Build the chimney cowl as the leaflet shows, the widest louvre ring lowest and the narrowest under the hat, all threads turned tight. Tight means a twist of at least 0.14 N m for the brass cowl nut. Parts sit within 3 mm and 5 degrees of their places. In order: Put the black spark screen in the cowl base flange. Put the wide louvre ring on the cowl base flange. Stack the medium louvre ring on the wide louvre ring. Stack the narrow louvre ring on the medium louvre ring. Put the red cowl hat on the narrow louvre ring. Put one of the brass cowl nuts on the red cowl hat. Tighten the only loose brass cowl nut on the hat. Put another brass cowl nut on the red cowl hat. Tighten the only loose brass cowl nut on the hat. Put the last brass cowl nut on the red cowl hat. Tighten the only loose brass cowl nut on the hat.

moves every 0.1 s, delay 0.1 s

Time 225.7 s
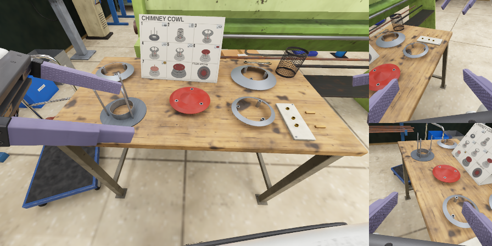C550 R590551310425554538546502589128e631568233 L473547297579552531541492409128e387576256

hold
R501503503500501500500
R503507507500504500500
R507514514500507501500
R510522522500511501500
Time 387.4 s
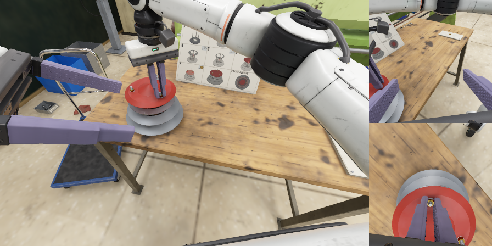C550 R479582350500600500404500473012e539526307 L474546297579552531541492409128e387575257

R500499501500553500500
R500499501501553500500e500497501
R500499501501553500500
R500499501500553500500
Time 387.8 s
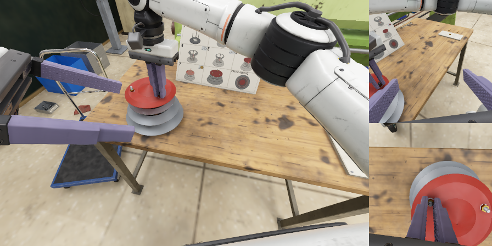C550 R479583350500600500414500552012e539526307 L474546297579552531541492409128e387576257

R500499501500552500500e499499500
R500499501500552500500
R501499501500553499500
R501499501500553499500e499496499
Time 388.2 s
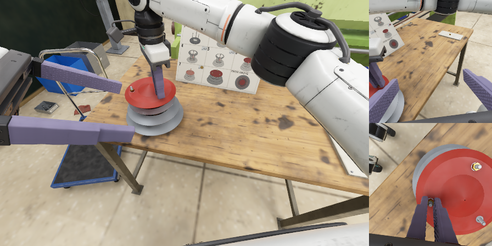C550 R478583350500600499478501597012e539526307 L474546297579552531541492409128e387576257

R501499501501541500500
R501499501501519500500
hold
hold
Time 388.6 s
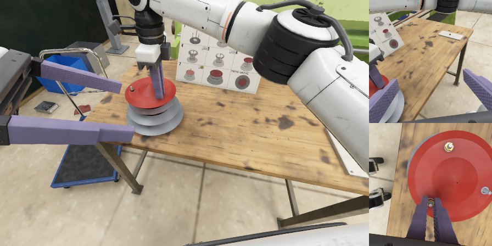C550 R479583350500600500515500599012e540525307 L474546297579552531541492409128e387576257

R501499501500500500510
R501499501500500500508
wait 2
R500500499500496500500
R499500499500477500500
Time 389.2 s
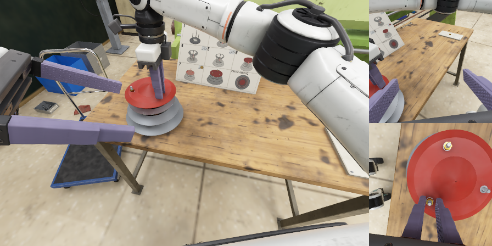C550 R479582350500600500514500599020e540525307 L474546297579552531541492409128e387576257

R499500500500457500500
R500500500500449500500
R501501500500448500500
R500501500500447500500e501498499
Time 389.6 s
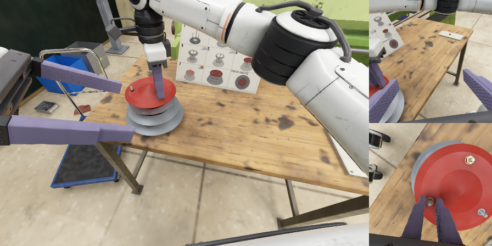C550 R479582350500600500453500588020e539526307 L474546297579552531541492409128e387576257

R500500500500447500500
R500499500500448500500
R500500499500448500500
R500500500500447500500
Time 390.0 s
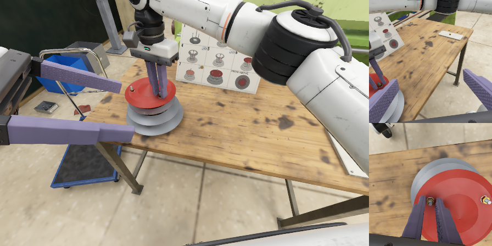C550 R479582350500600500404500528020e539526307 L474546297579552531541492409128e387576257

R500500500500447500500e499499500
R500500500500448500500
R500500500500448500500
R500500500500447500500
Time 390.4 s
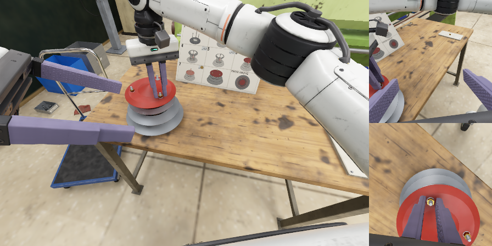C550 R479582350500600500413500450020e539527307 L474546297579552531541492409128e387576257

R500500500500447500500e501497499
R500500500500447500500
R500499500500448500500
R500500500500448500500
